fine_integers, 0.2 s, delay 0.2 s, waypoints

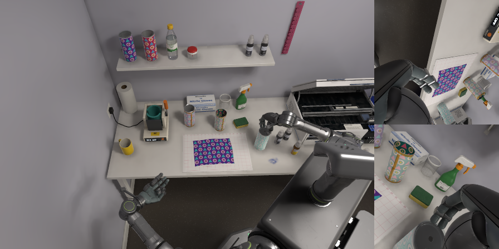R 448 -515 198, 0 1 -100, 87 -49 -1, 44, tips 18 25 148, 28 87 149, 7 86 149, -12 48 79, -25 46 71. L 649 154 236, -2 -97 24, -10 24 97, 101, tips 18 4 148, 28 -115 149, 7 -115 149, -12 -48 79, -25 -47 71. Camera 114 465 1446, 45 -43 -79, -72 -70 -3
44828,-51547,19750,-27087,-15757,-45,4382,1763,2477,14772,2793,8672,14893,746,8605,14876,-1186,4815,7885,-2502,4631,7077,64878,15423,23614,13276,-843,709,10081,1821,377,14791,2794,-11472,14947,741,-11495,14937,-1156,-4768,7878,-2525,-4654,7076

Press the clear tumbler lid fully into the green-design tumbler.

44803,-51881,19088,-27129,-15789,-17,4377,1829,2358,14819,2846,8635,14949,746,8712,14933,-1193,4822,7803,-2499,4646,7034,64880,15471,23604,13274,-840,711,10178,1830,367,14794,2803,-11502,14945,746,-11475,14937,-1164,-4862,7834,-2567,-4656,6995
